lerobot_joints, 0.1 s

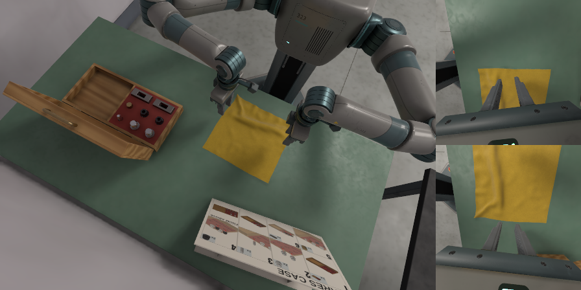R joints 102 40 -88 115 -77 95 -6, 525 -168 103, -1 1 -100, 99 -13 -1, 37. L joints 100 30 -85 112 102 -96 1, 524 95 103, -1 0 -100, 99 13 -1, 36. Torso joints 558. Base. Camera 940 -21 900, -32 -12 -94, -46 89 4
{"right_j1.pos": 102.0, "right_j2.pos": 39.6, "right_j3.pos": -87.5, "right_j4.pos": 115.2, "right_j5.pos": -76.9, "right_j6.pos": 94.9, "right_j7.pos": -5.9, "right_grip.pos": 29, "left_j1.pos": 100.2, "left_j2.pos": 29.6, "left_j3.pos": -85.2, "left_j4.pos": 112.1, "left_j5.pos": 102.4, "left_j6.pos": -95.9, "left_j7.pos": 1.1, "left_grip.pos": 28, "t1.pos": 557.5, "forward.pos": 0.0, "left.pos": 0.0, "turn_left.pos": 0.0}

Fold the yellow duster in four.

{"right_j1.pos": 101.8, "right_j2.pos": 38.5, "right_j3.pos": -86.7, "right_j4.pos": 111.2, "right_j5.pos": -77.6, "right_j6.pos": 96.1, "right_j7.pos": -16.2, "right_grip.pos": 29, "left_j1.pos": 100.3, "left_j2.pos": 28.9, "left_j3.pos": -84.7, "left_j4.pos": 107.8, "left_j5.pos": 101.8, "left_j6.pos": -96.9, "left_j7.pos": -9.8, "left_grip.pos": 28, "t1.pos": 557.5, "forward.pos": 0.0, "left.pos": 0.0, "turn_left.pos": 0.0}
